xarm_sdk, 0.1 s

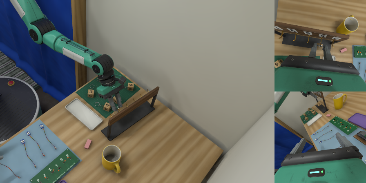R 616 -289 963, 37 81 -45, 82 -51 -24, 110. L 870 143 946, 54 -14 -83, -25 -97 0, 24. Camera 1202 -455 1963, -24 56 -79, 83 55 14
right.set_servo_cartesian([616.1, -288.9, 963.2, -152.3, -59.1, 33.7])
right.set_gripper_position(850)
left.set_servo_cartesian([870.1, 142.6, 945.7, 180.0, -33.9, -14.3])
left.set_gripper_position(184)

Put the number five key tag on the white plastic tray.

right.set_servo_cartesian([616.2, -288.9, 963.0, -152.4, -59.1, 33.8])
left.set_servo_cartesian([854.8, 145.6, 953.5, 179.9, -33.8, -14.3])
left.set_gripper_position(0)
